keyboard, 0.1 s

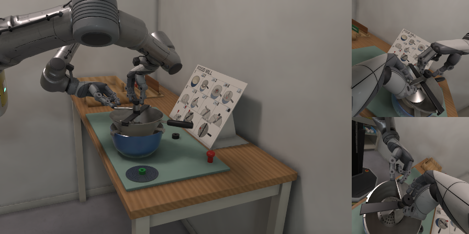R -129 341 1129, 0 100 0, -64 0 77, 36, tips 14 24 134, 26 76 135, 7 76 135, -11 45 62. L -213 362 1135, 77 50 -39, -45 1 -89, 7, tips 16 -34 134, 16 -67 136, 7 -47 80, -11 -43 71. Base. Camera 560, 1 34 94, 100 -4 0

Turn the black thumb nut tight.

R> q11 z3 thumb 1 1 1 ring 0 0 1 L> x1
